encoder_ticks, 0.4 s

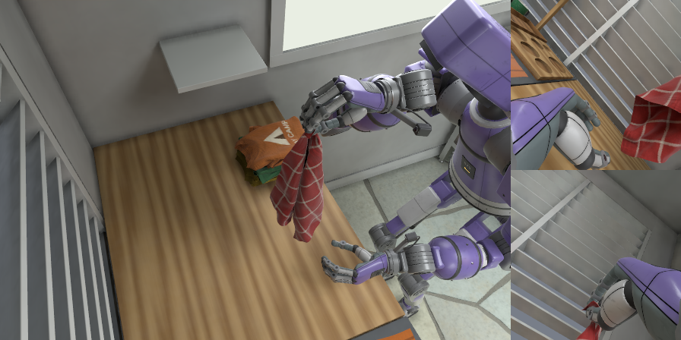R joints 107 4 -41 114 -11 -98 40, 569 0 1339, 87 -2 -50, 50 -2 87, 0, tips 17 39 123, 21 52 124, 4 45 125, -12 47 121. L joints 12 5 -10 122 21 -21 69, 488 61 906, 58 -81 -9, -81 -58 0, 41, tips 15 -19 125, 21 -75 125, 4 -75 125, -12 -75 122. Torso joints 406. Base. Camera 835 416 1823, -22 -58 -78, -93 36 0
3264,2097,1576,3340,1928,933,2499,0,17,39,123,21,52,124,4,45,125,-12,47,121,2181,2101,1939,3440,2282,1814,2831,41,15,-19,125,21,-75,125,4,-75,125,-12,-75,122,406,0,0,2048

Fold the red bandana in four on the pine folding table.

3264,2097,1576,3341,1928,933,2499,0,17,51,118,20,44,121,4,42,123,-12,47,121,2355,2414,1808,3341,2554,1891,2858,42,15,-19,125,21,-75,125,4,-75,125,-12,-75,122,406,0,0,2048
